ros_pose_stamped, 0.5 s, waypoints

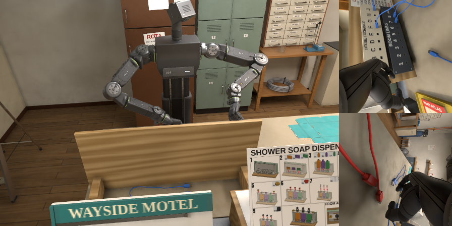R 333 -13 48, 62 39 -68, -53 85 0, 15, tips 14 20 90, 14 59 91, 5 36 62, -8 34 55, -18 33 50. L 468 304 188, 56 47 -69, -64 77 0, 16, tips 14 -19 91, 14 -59 91, 5 -37 63, -8 -34 55, -18 -33 50. Base. Camera 1593 -132 1019, -84 4 -54, 7 100 -4
right_pose: {position: {x: 0.3332, y: -0.0134, z: 0.0477}, orientation: {x: -0.255, y: 0.881, z: 0.110, w: 0.383}}
right_gripper: {position: 0.0152}
right_thumb: {thumb_x: 0.0142, thumb_y: 0.0200, thumb_z: 0.0904}
right_index: {index_x: 0.0144, index_y: 0.0594, index_z: 0.0912}
right_middle: {middle_x: 0.0054, middle_y: 0.0361, middle_z: 0.0620}
right_ring: {ring_x: -0.0080, ring_y: 0.0339, ring_z: 0.0555}
right_little: {little_x: -0.0180, little_y: 0.0328, little_z: 0.0503}
left_pose: {position: {x: 0.4682, y: 0.3036, z: 0.1879}, orientation: {x: -0.314, y: 0.863, z: 0.136, w: 0.372}}
left_gripper: {position: 0.0159}
left_thumb: {thumb_x: 0.0137, thumb_y: -0.0195, thumb_z: 0.0905}
left_index: {index_x: 0.0141, index_y: -0.0591, index_z: 0.0911}
left_middle: {middle_x: 0.0054, middle_y: -0.0369, middle_z: 0.0627}
left_ring: {ring_x: -0.0084, ring_y: -0.0338, ring_z: 0.0550}
left_little: {little_x: -0.0181, little_y: -0.0331, little_z: 0.0503}
base: {forward: 0.0000, left: 0.0000, turn_left: 0.000}

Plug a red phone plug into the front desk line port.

right_pose: {position: {x: 0.3429, y: -0.0067, z: 0.0031}, orientation: {x: -0.255, y: 0.881, z: 0.109, w: 0.384}}
right_gripper: {position: 0.0157}
right_thumb: {thumb_x: 0.0142, thumb_y: 0.0199, thumb_z: 0.0904}
right_middle: {middle_x: 0.0055, middle_y: 0.0361, middle_z: 0.0621}
right_little: {little_x: -0.0175, little_y: 0.0327, little_z: 0.0501}
left_pose: {position: {x: 0.4682, y: 0.3037, z: 0.1878}, orientation: {x: -0.314, y: 0.862, z: 0.137, w: 0.372}}
left_gripper: {position: 0.0161}
left_thumb: {thumb_x: 0.0137, thumb_y: -0.0194, thumb_z: 0.0905}
left_index: {index_x: 0.0140, index_y: -0.0598, index_z: 0.0913}
left_middle: {middle_x: 0.0045, middle_y: -0.0369, middle_z: 0.0623}
left_ring: {ring_x: -0.0084, ring_y: -0.0338, ring_z: 0.0549}
left_little: {little_x: -0.0172, little_y: -0.0327, little_z: 0.0497}
base: {forward: 0.0002, left: 0.0000, turn_left: 0.000}
